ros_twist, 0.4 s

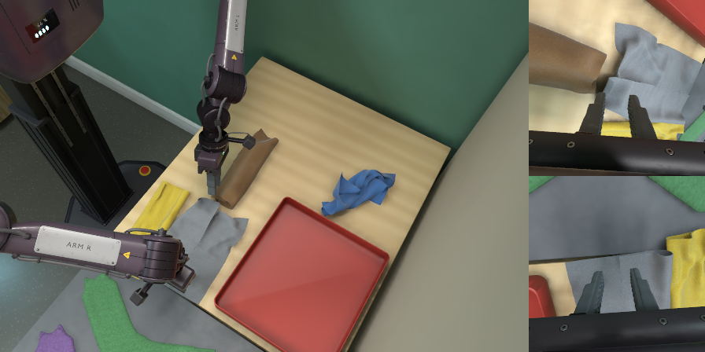R 480 -214 866, -11 0 -99, -99 -4 11, 32. L 432 35 892, 19 -37 -91, 29 -86 41, 27. Base. Camera 817 -381 1957, -24 42 -88, 85 53 2

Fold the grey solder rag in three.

right_twist: {linear: {x: 0.013, y: 0.004, z: 0.009}, angular: {x: 0.01, y: -0.11, z: -0.01}}
right_gripper: {position: 0.032}
left_twist: {linear: {x: 0.042, y: -0.004, z: 0.014}, angular: {x: 0.18, y: 0.35, z: 0.58}}
left_gripper: {position: 0.029}
cmd_vel: {linear: {x: 0.000, y: 0.000}, angular: {z: 0.000}}
